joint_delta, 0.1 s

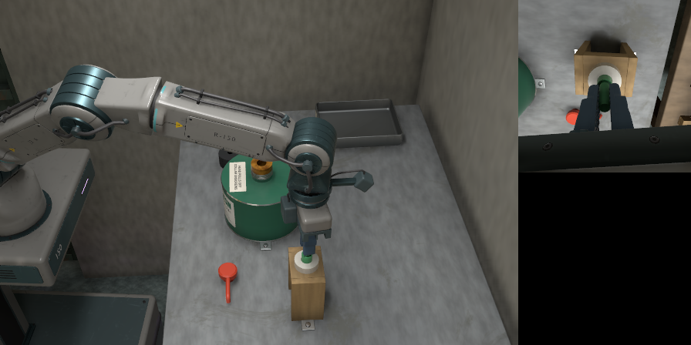R joints 25 49 21 55 -16 79 -21, 693 -169 169, -1 1 -100, 24 -97 -1, 10. Torso joints 437. Camera 686 -873 993, -7 73 -68, 100 7 -3

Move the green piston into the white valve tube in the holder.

R500503499508499490501490
